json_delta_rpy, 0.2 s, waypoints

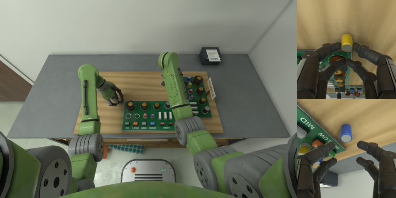R 637 -146 72, 37 -23 -90, 52 86 0, 41, tips 18 -29 147, 18 28 146, -18 28 147, -18 -28 147. L 482 172 53, 0 -34 -94, 100 -2 1, 17, tips 18 17 146, 18 -16 146, -18 -7 146, -18 5 146. Base. Head 0 60. Camera 100 1 737, 50 0 -87, 0 -100 0

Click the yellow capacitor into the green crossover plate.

{"right": {"position": {"x": -0.1, "y": -0.1, "z": 0.1}, "thumb": {"thumb_x": 0.0, "thumb_y": -0.1, "thumb_z": 0.0}, "index": {"index_x": 0.0, "index_y": 0.1, "index_z": 0.0}, "middle": {"middle_x": 0.0, "middle_y": 0.1, "middle_z": -0.1}, "ring": {"ring_x": 0.0, "ring_y": -0.1, "ring_z": -0.1}}, "left": {"position": {"x": -5.5, "y": -8.5, "z": 25.2}, "rotation": {"roll": 0.0, "pitch": 0.1, "yaw": 4.5}, "grip": 0.01, "thumb": {"thumb_x": 0.0, "thumb_y": -21.0, "thumb_z": -10.0}, "index": {"index_x": 0.0, "index_y": 30.0, "index_z": -16.0}, "middle": {"middle_x": 0.0, "middle_y": 32.0, "middle_z": -20.0}, "ring": {"ring_x": 0.0, "ring_y": -30.0, "ring_z": -20.0}}}
